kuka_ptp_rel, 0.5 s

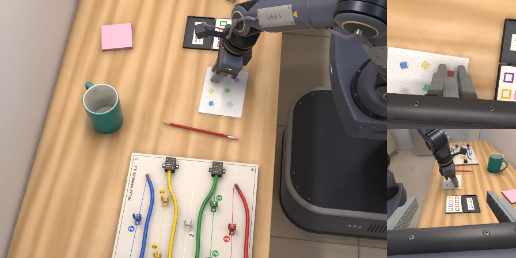R joints 25 20 10 92 46 88 61, 445 -173 229, -1 95 -30, 100 3 4, 110. L joints -7 25 6 118 -53 33 54, 460 154 18, 33 0 -94, 1 -100 0, 19. Torso joints 418. Camera 382 950 1165, 9 -49 -87, -99 -12 -3

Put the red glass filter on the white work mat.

L: PTP_REL {A1 0.26, A2 -5.37, A3 3.27, A4 -0.96, A5 6.12, A6 5.78, A7 -5.32}
L: GRIP(60.4)
